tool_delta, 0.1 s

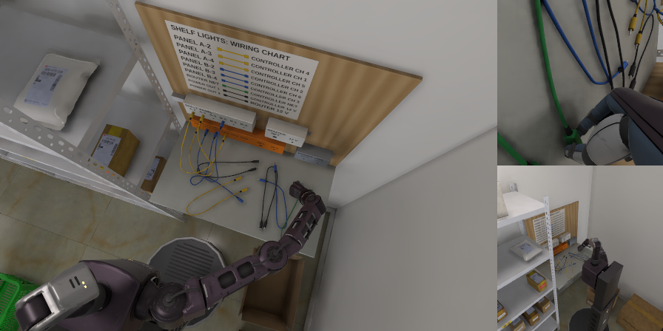R 236 1113 280, 43 75 50, -90 31 31, 1, tips 12 29 105, 13 47 106, 6 38 53, -9 36 47, -18 35 43. Base. Camera 1977, 1 94 33, 100 -1 0

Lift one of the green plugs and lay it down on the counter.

R501499500500500500499t502510497i502490496m500500500r499501500l500500500 B500500500
